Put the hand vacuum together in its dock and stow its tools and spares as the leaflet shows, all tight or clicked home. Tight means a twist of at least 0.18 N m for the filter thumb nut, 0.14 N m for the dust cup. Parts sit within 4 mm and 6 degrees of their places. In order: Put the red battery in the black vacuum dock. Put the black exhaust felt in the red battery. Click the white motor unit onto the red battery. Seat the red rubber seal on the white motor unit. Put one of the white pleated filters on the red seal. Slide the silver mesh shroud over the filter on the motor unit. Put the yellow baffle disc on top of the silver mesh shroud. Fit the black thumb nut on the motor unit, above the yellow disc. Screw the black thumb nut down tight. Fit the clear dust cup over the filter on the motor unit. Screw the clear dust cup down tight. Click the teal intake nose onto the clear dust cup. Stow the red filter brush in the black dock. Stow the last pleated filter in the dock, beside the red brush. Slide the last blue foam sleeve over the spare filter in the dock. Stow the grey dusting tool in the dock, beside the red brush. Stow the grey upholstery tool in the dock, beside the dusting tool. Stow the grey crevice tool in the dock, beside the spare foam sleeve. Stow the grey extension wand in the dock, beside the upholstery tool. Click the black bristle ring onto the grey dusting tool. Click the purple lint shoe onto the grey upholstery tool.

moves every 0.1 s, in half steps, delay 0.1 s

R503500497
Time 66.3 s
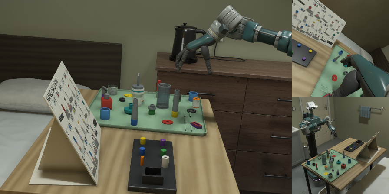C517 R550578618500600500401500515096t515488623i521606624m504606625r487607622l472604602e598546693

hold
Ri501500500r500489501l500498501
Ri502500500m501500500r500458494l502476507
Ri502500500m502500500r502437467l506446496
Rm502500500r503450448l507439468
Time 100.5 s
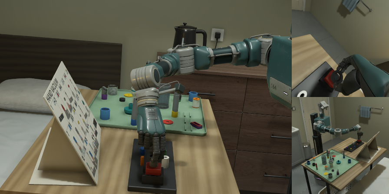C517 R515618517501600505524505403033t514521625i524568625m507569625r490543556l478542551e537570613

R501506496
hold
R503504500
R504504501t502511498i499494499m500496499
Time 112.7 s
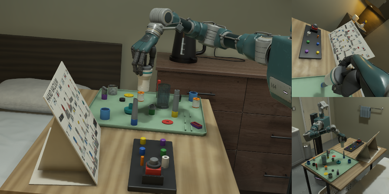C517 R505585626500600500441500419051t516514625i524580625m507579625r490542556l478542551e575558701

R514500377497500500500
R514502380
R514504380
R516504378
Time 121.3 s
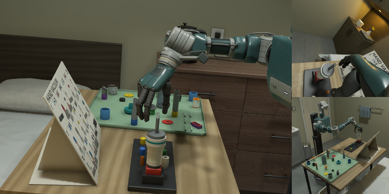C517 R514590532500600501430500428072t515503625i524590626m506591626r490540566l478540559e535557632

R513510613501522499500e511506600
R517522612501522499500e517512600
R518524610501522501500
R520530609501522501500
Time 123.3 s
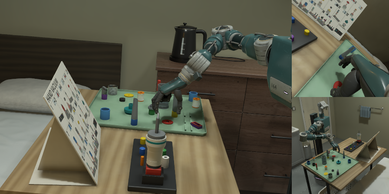C517 R531627636500600500400500495072t515503625i524590626m506591626r490540566l478540559e591561709

R512536548501512499500
R507520524
hold
hold
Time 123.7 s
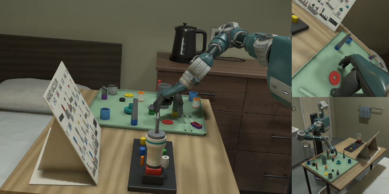C517 R533633644501600500400501502072t515503625i524590626m506591626r490540566l478540559e599558711

hold
hold
hold
R500498497
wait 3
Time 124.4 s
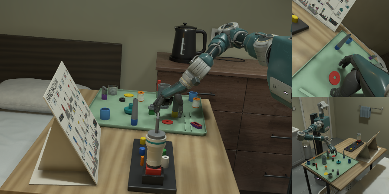C517 R533633644501600500400501502072t515503625i524590626m506591626r490540566l478540559e599558711

R499506501t500504500i500496500m500495500
R499514504t500510500i500490500m500489500
R500522503t500510500i500489500m500489500
R503522500t500508500i500496500m500495500
R501520499t500502500i500497500m500497500
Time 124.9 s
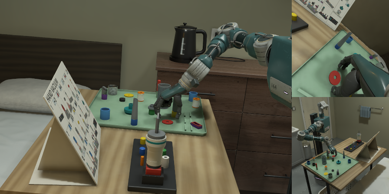C517 R532636645501600500400501502055t515511625i524582626m506581626r490540566l478540559e598558711

R501516499t500498500i500499500
R501510499t500504499i500495499m500496499
R503504497t500501500i500499500m501500500
Rt500504500i500498500m500498500
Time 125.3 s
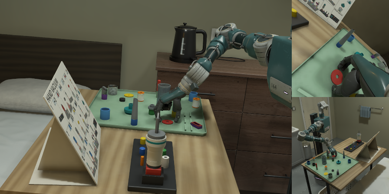C517 R532639645501600500400501502050t516513625i524578625m506578625r490540566l478540559e597559711

R501500499t499500500i500501500m500501500
Ri500501500m500501500
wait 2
Rt500505500i500495500m500495500
Rm500495500
Rt500505500i500495500m500495500
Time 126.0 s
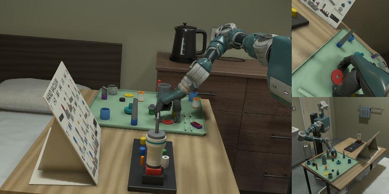C517 R532639645501600500400501502043t515518624i524576625m506575625r490540566l478540559e597559711

R504500499t500504500i500495500m500495500
Rt500499500i500495500m500495500
Ri500497500m500500499
Rt500505499m500499499
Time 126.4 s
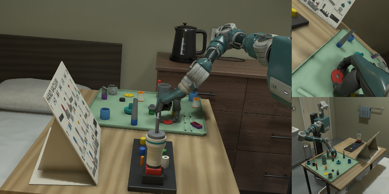C517 R532639645500600500400500502037t515519625i524571626m506571626r490540566l478540559e597559711

Rt501510498m500498499r500500498l501500498
Ri499498499r500500497
R501500499t501507499i499496499m500496500l500500497
Rr500500497
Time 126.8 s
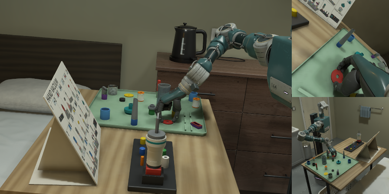C517 R532639645501600500400501502033t515523623i524571625m506571625r490540564l479540557e597559711

Rl500500498
Rt500504500r500501498l500501498
Rr500501498
hold
R501500499
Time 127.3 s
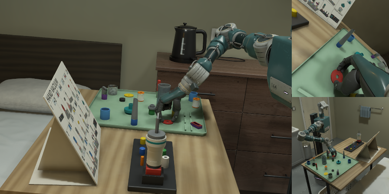C517 R532639645501600500400501502030t515525624i523569625m506571626r490541560l478541554e597559711

R501496499
R501490499
R501472496500498503500t501505499i500498500m500496499
R501450490500496503500t501506499i500498500r500501498l500500499
R498426473500492500500t501507498i500498499m500495498l500501498
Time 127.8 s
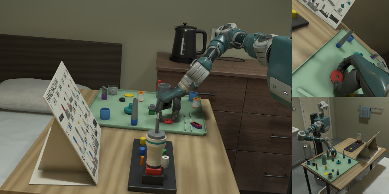C517 R532636645500600500400500501028t515526624i523567625m506570626r490541560l478541554e599558711

R497410458500488500500t500508498i500498499r500501498
R492406436500486500500r499501498l500501498
R491410424500486500500
R489418411500486500500
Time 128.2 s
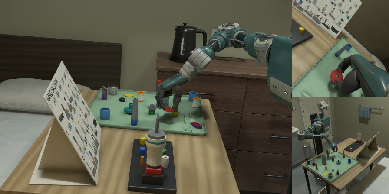C517 R531621638500600500400500495028t516526624i524567624m506570625r490543557l478542552e597558711

R489424405500486500500e408510463
R489432400500486500500
R486436397500488500500
R489444394500488500500
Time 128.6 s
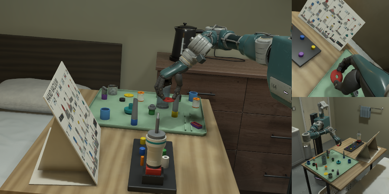C517 R528604617500600500401500484028t516526624i524567624m506570625r489543557l478542551e573561699

R487446393500486500500
R489450391499486499500e410484415
R489452388499486499500
R489456388499486501500
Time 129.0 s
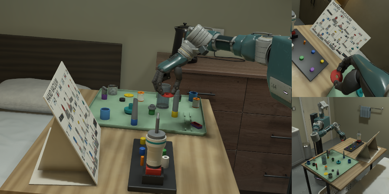C517 R526594596501600500403501475028t516526624i524567624m506570625r489543557l478542551e553559682

R487460387499486501500
R487462387499486501500
R487464384500486500500
R487466384500486500500e461474397
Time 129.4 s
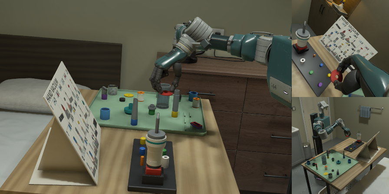C517 R523586574500600500406500465028t516526624i524567624m506570625r489543557l478542551e541556661

R487470384499486501500
R487472387499486501500
R487474384499486501500
R486478383499486501500
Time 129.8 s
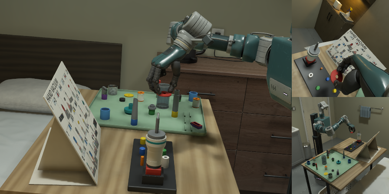C517 R520580551501600500410501456028t516526624i524567624m506570625r489543557l478542551e536551640

R487484381499486501500
R487490387499488501500e500488402
R489498394500488503500e506490408
R491510415500490503500e508498429
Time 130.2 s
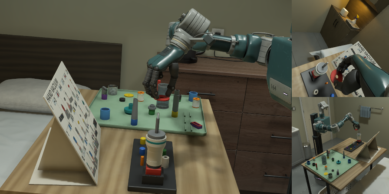C517 R517577528501600500414501448028t516526624i524567624m506570625r489543557l478542551e536548620

R495522442499492501500
R497516472
hold
hold
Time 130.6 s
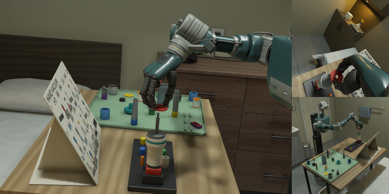C517 R515580517500600500417501444028t516526624i524567624m506570625r489543557l478542551e537550613

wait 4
R503500500
hold
hold
R504512501500500497500
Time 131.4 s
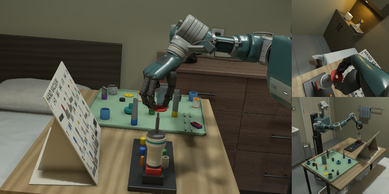C517 R515580518500600500417500445028t516526624i524567624m506570625r489543557l478542551e537550614

R506524503501500496500
R504526501501500496500
R503518500
R504512499
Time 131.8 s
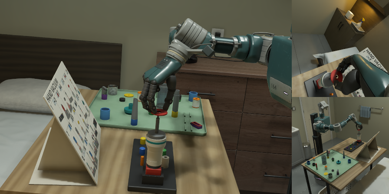C517 R516584518503600500417502445028t516526624i524567624m506570625r489543557l478542551e536552614

R504512499
R503510500
R500508500
R500506500
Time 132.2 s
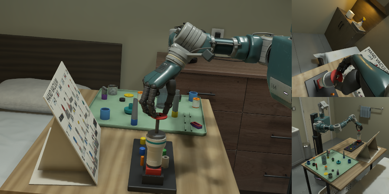C517 R516586518503600500417502445028t516526624i524567624m506570625r489543557l478542551e536553614

R499504499
R499504499
R500506500
hold
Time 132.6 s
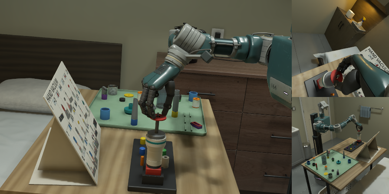C517 R515587518503600500417502445028t516526624i524567624m506570625r489543557l478542551e536554614

R506502500
hold
R504500499
hold
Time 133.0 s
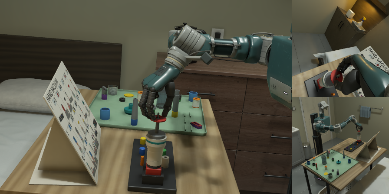C517 R515588518503600500417502445028t516526624i524567624m506570625r489543557l478542551e536555614

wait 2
R504516499
R504532499
R503542500
R503538500
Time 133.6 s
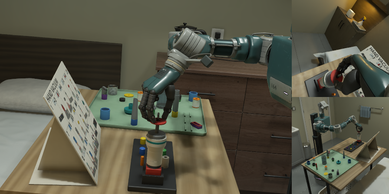C517 R516591518502600500417502445028t516526624i524567624m506570625r489543557l478542551e536556615

R503530500
R503520500
R503512500
R501508499
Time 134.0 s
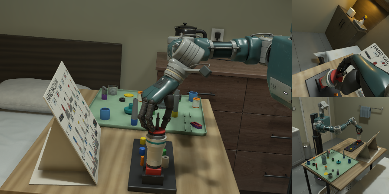C517 R516597518503600500417502445028t516526624i524567624m506570625r489543557l478542551e536560615

hold
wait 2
Rt500506499i500499500m500496499
Rt500498500i500505501m500502500r500500502l500499501
Rt500490501i500512501m500509500r501498507l500499504
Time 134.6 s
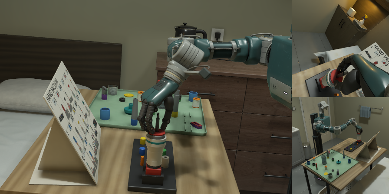C517 R515598518503600500417502445028t516526624i524567625m506571625r490543557l478542552e536560615

Rt499487501i500514501m500511500r501498508l501498505
Ri500510500
Rt500494500i500504500r500499503
Rl500500502
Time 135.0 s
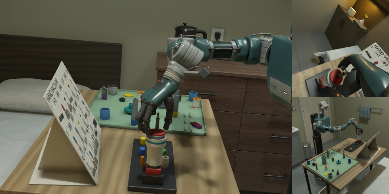C517 R515598518503600500417502445053t515513625i524581625m506581625r491541565l478540556e536560615

hold
Rr500500501l500500502
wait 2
R497472506t500499500i500501500m500501500e499480504
R489448520l501499501
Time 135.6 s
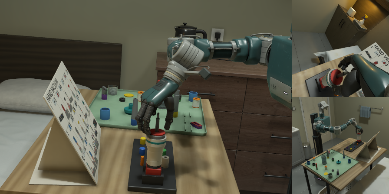C517 R515598518503600500417502445055t515512625i524582625m506581625r490540566l478540559e536560615

R481438554500498500500
R481456588500496500500
R480474612
R484488619500498500500e503504612
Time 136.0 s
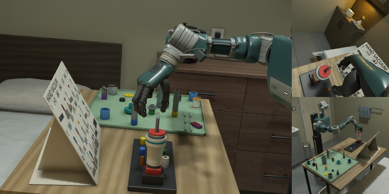C517 R512588530502600500418502443056t515511625i524582625m506582625r490540566l479539560e535556624

R489498618500498500500e511506614
R492502617500496500500e518508616
R494510617e527514610
R494510617503496500500e535514613
